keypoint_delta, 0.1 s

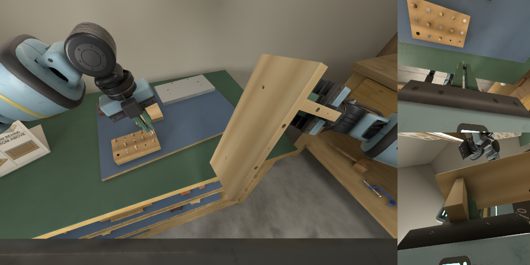R 175 177 236, -89 -42 -18, -34 87 -37, 18. L -143 310 283, 19 98 4, 88 -19 44, 6. Base. Head 0 50. Camera 467, 0 77 64, 100 0 0

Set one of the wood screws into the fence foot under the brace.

R499500500496513493507482506 L518470483540483507551489511
